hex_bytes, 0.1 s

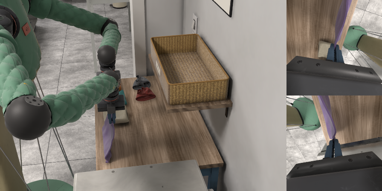R -163 873 1244, -4 99 14, 99 2 13, 4. L -189 877 1453, 0 99 -11, -99 -2 -14, 3. Base. Camera 1871, -2 52 86, 100 3 0

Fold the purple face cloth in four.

7F486984D7F98017F6FFF7FC79C84980B800801F41800800800
